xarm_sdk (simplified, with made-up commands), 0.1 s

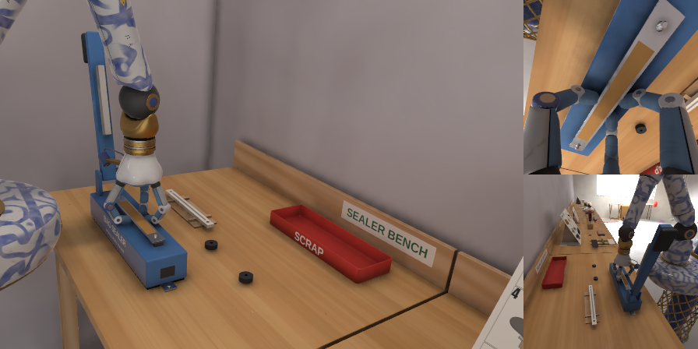R 380 15 62, 0 0 -100, 100 -1 0, 28, tips 0 -27 133, 17 11 131, -16 11 131. Base. Camera 57 -813 490, 57 75 -33, 81 -57 9
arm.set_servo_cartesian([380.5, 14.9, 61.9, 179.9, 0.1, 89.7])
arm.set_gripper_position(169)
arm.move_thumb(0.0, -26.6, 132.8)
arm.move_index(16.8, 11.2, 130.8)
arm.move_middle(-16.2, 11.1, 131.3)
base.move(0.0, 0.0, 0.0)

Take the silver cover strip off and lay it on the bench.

arm.set_servo_cartesian([380.5, 14.9, 62.0, 179.9, 0.1, 89.7])
arm.set_gripper_position(76)
arm.move_thumb(0.0, -21.4, 130.7)
arm.move_index(14.3, 8.5, 129.4)
arm.move_middle(-12.8, 7.2, 129.1)
base.move(-0.2, 0.2, 0.0)
